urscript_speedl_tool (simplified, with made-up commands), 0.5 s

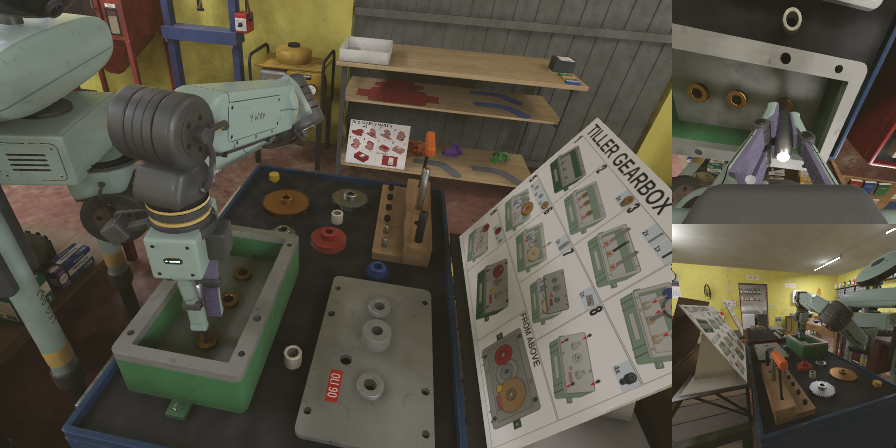R -149 396 351, 0 100 0, 0 0 -100, 13. Base. Camera 480, 3 58 81, 100 -6 0

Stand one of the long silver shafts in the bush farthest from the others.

speedl(in_tool([0.001, 0.000, 0.009, 0.00, 0.00, 0.00]), a=5)
rq_move(204)
set_base([0.000, 0.000, 0.000])
